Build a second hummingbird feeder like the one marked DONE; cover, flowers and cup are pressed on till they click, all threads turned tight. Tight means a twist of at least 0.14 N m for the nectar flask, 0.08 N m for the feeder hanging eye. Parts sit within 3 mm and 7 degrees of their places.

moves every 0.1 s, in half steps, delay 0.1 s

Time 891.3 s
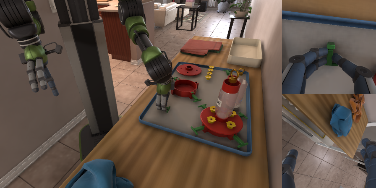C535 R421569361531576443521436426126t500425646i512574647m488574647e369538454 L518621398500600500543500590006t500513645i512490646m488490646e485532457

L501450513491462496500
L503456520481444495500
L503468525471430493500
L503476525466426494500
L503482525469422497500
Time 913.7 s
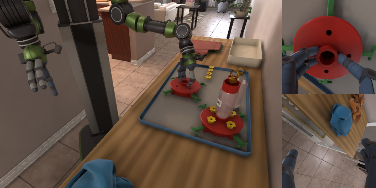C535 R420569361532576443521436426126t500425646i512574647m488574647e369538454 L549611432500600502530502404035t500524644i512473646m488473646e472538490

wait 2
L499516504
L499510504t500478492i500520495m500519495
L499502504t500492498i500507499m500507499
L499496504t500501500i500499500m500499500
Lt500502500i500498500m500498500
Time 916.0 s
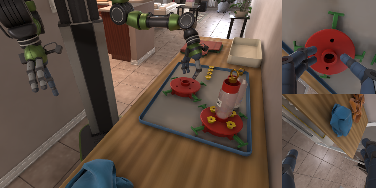C535 R421569361531576443521436426126t500425646i512574647m488574647e369538454 L557601437499600501540501408047t500532646i512468647m488469647e472538490

L631510583498446499500t500486496i500511497m500511497
L626514579499450497500t500495499i500504499m500504499
L612520572499458497500t500488497i500510498m500510498
L578528553501470498500t500506502i500496501m500496501
L544530531501482498500
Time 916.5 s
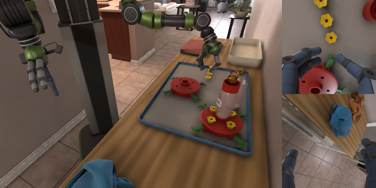C535 R421569361531576443522436426126t500425646i512574647m488574647e369538454 L583605453499600500569500428025t500520643i512478645m488478645e486537486

L517524513
Lm500497501
hold
L497498501
hold
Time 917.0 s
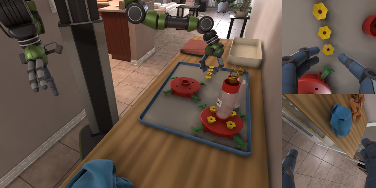C535 R421569361531576443522436426126t500425646i512574647m488574647e369538454 L587609456500600500573500432039t500528645i512473646m488472647e491536485

hold
L497518501
L497536501
L497546501
L497542501t500496500i500503501m500504500
L497528501t500495500i500504501m500505500
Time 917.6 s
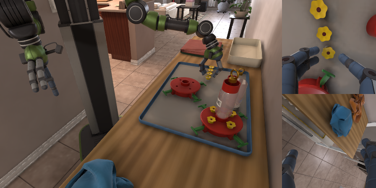C535 R421569361531576443522436426126t500425646i512574647m488574647e369538454 L587614456500600500573500432039t500528645i512472646m488472647e492536485

L497514501i500504500m500505500
Lt500495500i500505500m500505500
Lt500495500i500506500m500505500
Lm500505500
Lt500495500i500505500m500505500
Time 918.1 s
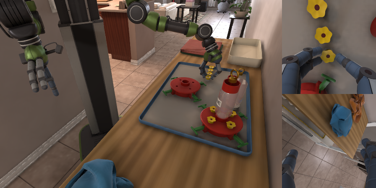C535 R421569361531576443522436426126t500425646i512574647m488574647e369538454 L587617456500600500573500432025t500521645i512479647m488479647e493536485

Lt500499500i500501500m500501500
Lt500496499i500503499m500503499
Lt500493497i500505498m500505498
Lt500492497i500506498m500506498
Lt500492497i500507498m500507498
hold
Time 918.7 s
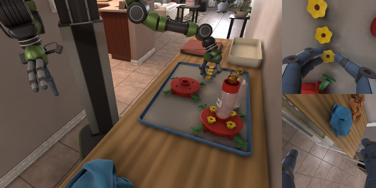C535 R421569361531576443522436426126t500425646i512574647m488574647e369538454 L587617456500600500573500432022t500519645i512481647m488480647e493536485

hold
L497476501
L493450497500502500500
L471420481502516501500
L442410461502534501500
L411422437501554503500
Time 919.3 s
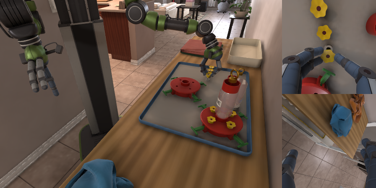C535 R421569361531576443522436426126t500425646i512574647m488574647e369538454 L586611455500600500572500430021t500519645i512481647m488481647e491536485

L388448422501568503500
L383480418500574504500
L392506423500568504500
L426526447501548503500
L459536472499526502500
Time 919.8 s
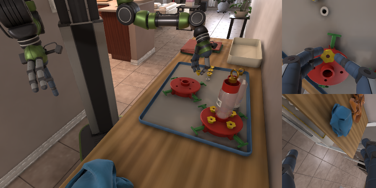C535 R421569361531576443522436426126t500425646i512574647m488574647e369538454 L565601440499600502535502406021t500519645i512481647m488481647e480538487

L484530492
hold
hold
hold
hold
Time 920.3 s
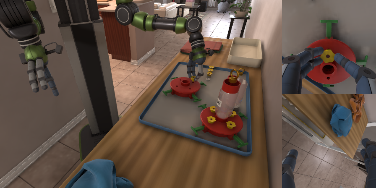C535 R421569361531576443522436426126t500425646i512574647m488574647e369538454 L560606436498600502524502403021t500519645i512481647m488481647e479538487

L498506499
L498514499501500503500
L498516499
L499514502
L499510502
L499508502t500495498i500505498m500506498
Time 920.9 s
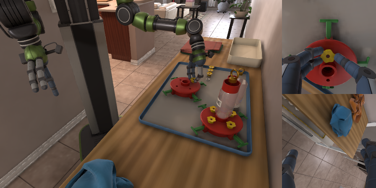C535 R421569361531576443522436426126t500425646i512574647m488574647e369538454 L560609436497600503524503403021t500519645i512481647m488481647e480538486

Lt500498500i500502500m500502500
Lt500501500i500499500m500499500
Lt500502500i500498500m500498500
Lt500503500i500496500m500496500
Lt500504500i500495500m500495500
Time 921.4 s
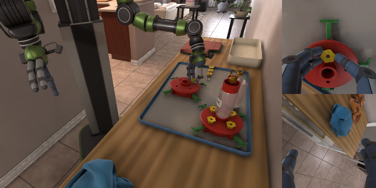C535 R421569361531576443522436426126t500425646i512574647m488574647e369538454 L560610436497600503524503403024t500521645i512480647m488479647e480538486

Lt500506500i500494500m500494500
Lt500505500
hold
Li500499500
Lt500501500
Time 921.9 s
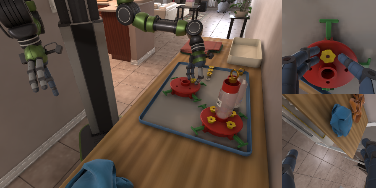C535 R421569361531576443522436426126t500425646i512574647m488574647e369538454 L560610436497600503524503403038t500527645i512473647m488473647e480538486

L497490501497500497500
L497480503494500493500
L494472515
L492472527
L489482541
L489494545
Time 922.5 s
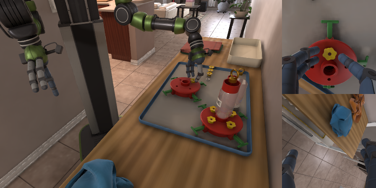C535 R421569361531576443522436426126t500425646i512574647m488574647e369538454 L560607438500600500524500403038t500528645i512473647m488473647e477538488

L491506535
L495512519
L497514507
L499514502
L499514502
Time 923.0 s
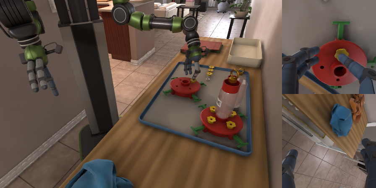C535 R421569361531576443522436426126t500425646i512574647m488574647e369538454 L558607443500600500524500403038t500528645i512473647m488473647e474538489

L499516504
hold
L499514504
Lt500502502
hold
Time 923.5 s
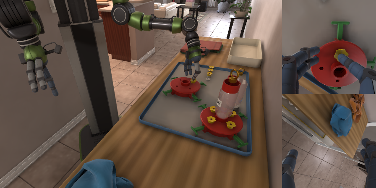C535 R421569361532576443521436426126t500425646i512574647m488574647e369538454 L559608443501600499524498403037t500526644i512473647m488473647e474538489

Lt500503503
Lt500504502
L498504506
L500486506504498501500
L516468521504488501500t500505502
L547452545502468501500t500503501
L575456573500450500500t500500499
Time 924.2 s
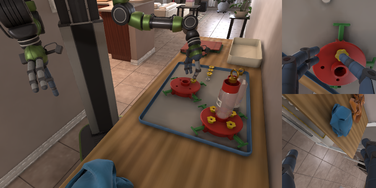C535 R421569361531576443522436426126t500425646i512574647m488574647e369538454 L560605445500600499527499404041t500530647i512473647m488473647e474538489

L595476595500436500500t500498499
L602496603500432500500t500498499
L607506607502432501500
L607510607502434501500
L607510607503434499500
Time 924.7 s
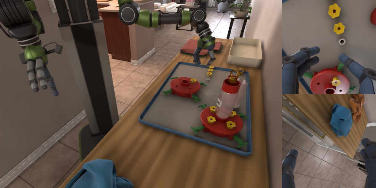C535 R421569361531576443522436426126t500425646i512574647m488574647e369538454 L580602464499600499566500425039t500529646i512473647m488473647e482538488

L602512603501438498500
L595518593501444498500
L574524575501456498500
L546532547503472499500
L521528523
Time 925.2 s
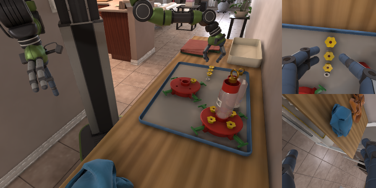C535 R421569361531576443522436426126t500425646i512574647m488574647e369538454 L600606483499600499591500457039t500529646i512473647m488473647e498535489

hold
L499504502
hold
hold
hold
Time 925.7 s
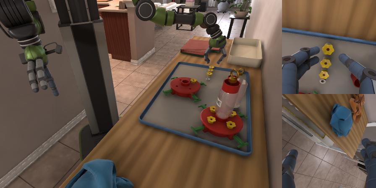C535 R421569361531576443522436426126t500425646i512574647m488574647e369538454 L602609485500600500592500461039t500529646i512473647m488473647e501534490

L497518501
L497536501
L497546501
L497542501t500495500i500505500m500505500
L497528501t500494500i500506500m500506500
Lt500494500m500506500
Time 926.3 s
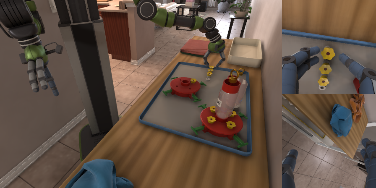C535 R421569361531576443522436426126t500425646i512574647m488574647e369538454 L602615485500600500592500460038t500528646i512474647m488473647e503533490

L497502501498498499500t500494500i500506500m500506500
Lt500494500i500506500m500506500
Lt500494500i500506500m500506500
Lt500498499i500502499m500502499
Lt500494497i500504498m500504498
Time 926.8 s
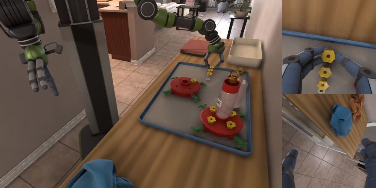C535 R421569361531576443522436426126t500425646i512574647m488574647e369538454 L602617485500600499592500461024t500521646i512481647m488481648e504533490

Lt500491496i500506497m500506497
L497486501
L497466501m500507498
L483440489501504498500t500493498i500507498
L461418468501508498500
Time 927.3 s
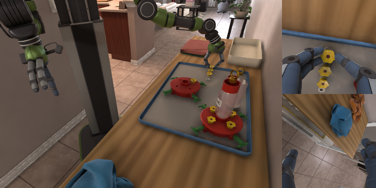C535 R421569361531576443522436426126t500425646i512574647m488574647e369538454 L602616485500600499592500461022t500520645i512481647m488481647e503533490

L430422442502514501500
L404442419500518500500
L388468405500522500500
L380484399500524500500
L379490397500526500500
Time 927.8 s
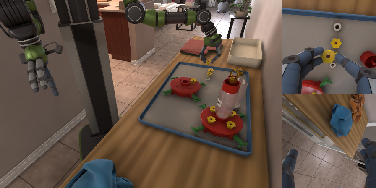C535 R421569361531576443522436426126t500425646i512574647m488574647e369538454 L588603473501600500588499452022t500520645i512481646m488481647e487537488

L380490397499528502500
L380490397499530502500
L380490397499532502500
L380492399499536502500
L380492399499538502500
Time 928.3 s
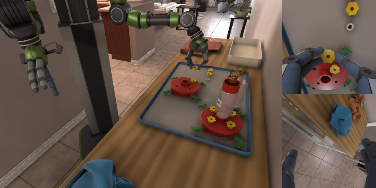C535 R421569361531576443522436426126t500425646i512574647m488574647e369538454 L563600451501600501576500436022t500520645i512481646m488481647e468538491

L385500403499536502500
L395514409497534501500
L420528429497526501500
L450538458497516501500
L477536481
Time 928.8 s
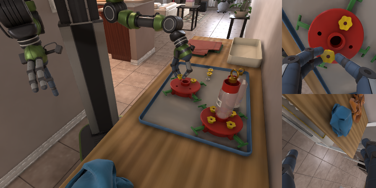C535 R421569361531576443522436426126t500425646i512574647m488574647e369538454 L540602431501600501558501419022t500520645i512481646m488481647e463537498

hold
hold
hold
hold
hold
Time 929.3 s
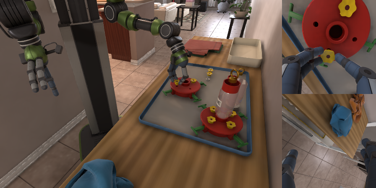C535 R421569361531576443522436426126t500425646i512574647m488574647e369538454 L538606429500600500556500417022t500520645i512481646m488481647e463537499

hold
L501500503
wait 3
L499506502499502502500
L499512502500502504500
L501516503
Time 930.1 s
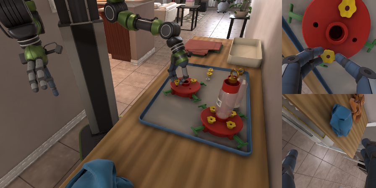C535 R421569361531576443522436426126t500425646i512574647m488574647e369538454 L538607429500600500556500417022t500520645i512481646m488481647e463537498

L500514500
L499512502
L499508502t500495499i500505499m500505499
L499504502t500498500i500502500m500502500
Lt500501500i500499500m500499500
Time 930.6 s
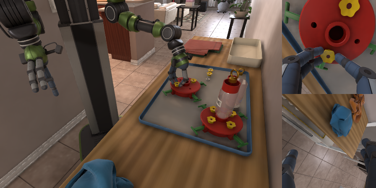C535 R421569361531576443522436426126t500425646i512574647m488574647e369538454 L538610429498600501555502417022t500520645i512481647m488481647e464537497

Lt500502500i500498500m500498500
Lt500503500i500496500m500496500
Lt500504500i500495500m500496500
Lt500505500i500494500m500494500
hold
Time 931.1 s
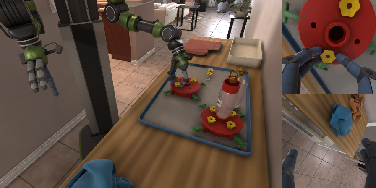C535 R421569361531576443522436426126t500425646i512574647m488574647e369538454 L538610429498600501555502417031t500524646i512476647m488477647e464537497

Lt500503500
hold
L499494502
L497484501499500497500
L495476509498500495500
L487472517
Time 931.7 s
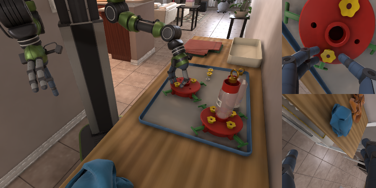C535 R421569361531576443522436426126t500425646i512574647m488574647e369538454 L538609429498600501555501417038t500528646i512473647m488473647e464537497

L481478529
L475488538
L476500536
L485510524
L494514511
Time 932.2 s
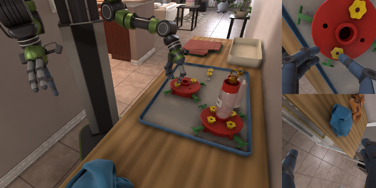C535 R421569361531576443522436426126t500425646i512574647m488574647e369538454 L535606434500600500555499417038t500528646i512473647m488473647e458535502

L499516504
L499514502
L499516502
L499516504
Lt500502501
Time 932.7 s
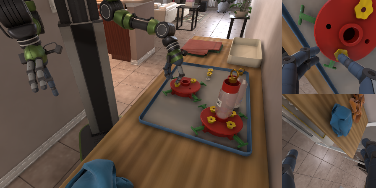C535 R421569361532576443521436426126t500425646i512574647m488574647e369538454 L534607435501600499555498417037t500527645i512473647m488473647e457535502

hold
Lt500503501
hold
Lt500504502
L499510504
L500492506t500505502
L507474509t500506502
L539458527
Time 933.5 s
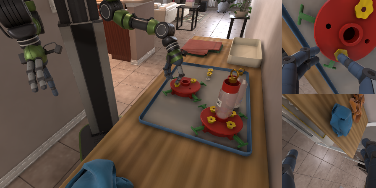C535 R421569361532576443521436426126t500425646i512574647m488574647e369538454 L534608435501600499555498416037t500527645i512473647m488473647e457535502

L576450548502498501500t500500499
L604466569t500498499
L620486579t500497499
L627502584502502501500
L628506585
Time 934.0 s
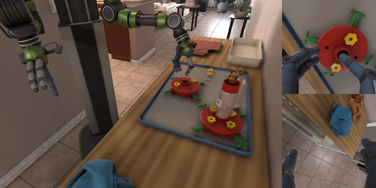C535 R421569361532576443521436426126t500425646i512574647m488574647e369538454 L549601445500600500556499417040t500530646i512473647m488473647e461537495

L630506585500506500500
L628506585500508500500
L628506585501510498500
L627508584501512498500
L620512579501512498500
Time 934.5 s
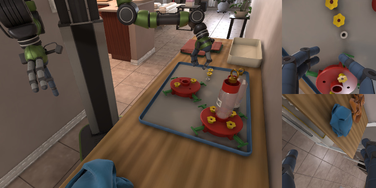C535 R421569361531576443522436426126t500425646i512574647m488574647e369538454 L576603462499600499552500415039t500529646i512473647m488473647e482537488

L604518571501512498500
L573526551
L540530530503506499500
L515522512
hold
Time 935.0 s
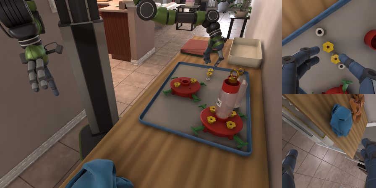C535 R421569361531576443522436426126t500425646i512574647m488574647e369538454 L596607475500600500546500411039t500529646i512473647m488473647e504533489

L496502500500500500500
hold
L497498501
hold
L499508502
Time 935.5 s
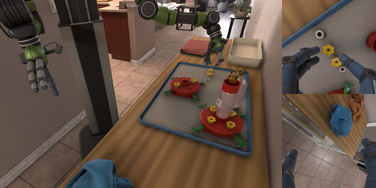C535 R421569361531576443522436426126t500425646i512574647m488574647e369538454 L597609475500600500545500411039t500529646i512473647m488473647e505533489

L497526501
L496540500
L496544500
L498536499t500495500i500506500m500506500
hold
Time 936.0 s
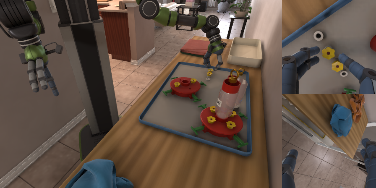C535 R421569361531576443522436426126t500425646i512574647m488574647e369538454 L597614475500600500545500411039t500529646i512473647m488473647e507532489

L497508501t500495500i500506500m500506500
Lt500495500i500506500m500506500
Lt500495500i500506500m500506500
Lt500495500i500506500m500506500
Lt500500499i500503500m500501500
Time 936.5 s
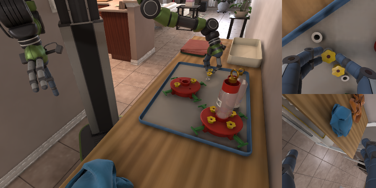C535 R421569361531576443522436426126t500425646i512574647m488574647e369538454 L597617475500600500545500411024t500522646i512481647m488481647e508532489

Lt500496498i500503498m500504498
Lt500492497i500505497m500506497
Lt500491497m500507497
hold
Lt500492498i500505499
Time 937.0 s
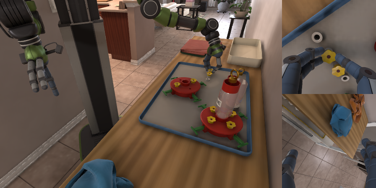C535 R421569361531576443522436426126t500425646i512574647m488574647e369538454 L597617475500600500545500411022t500521645i512483646m488482647e508532489

hold
hold
hold
hold
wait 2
L496474500
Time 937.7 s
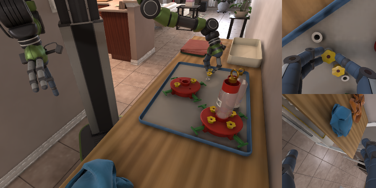C535 R421569361531576443522436426126t500425646i512574647m488574647e369538454 L597617475500600500545500411022t500520645i512482647m488482647e508532489

L491452496501502498500
L470424484501518498500
L442414467500536500500
L412430450500556500500
L393454438500568500500
